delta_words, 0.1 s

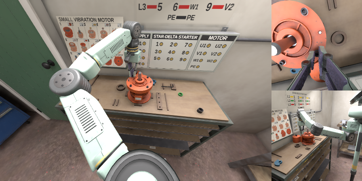R -18 332 517, 0 100 0, -92 0 38, 9. Base. Head 9 43. Camera 495, 0 68 73, 100 0 0

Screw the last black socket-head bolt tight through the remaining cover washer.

R up 2 ccw 6 close 1
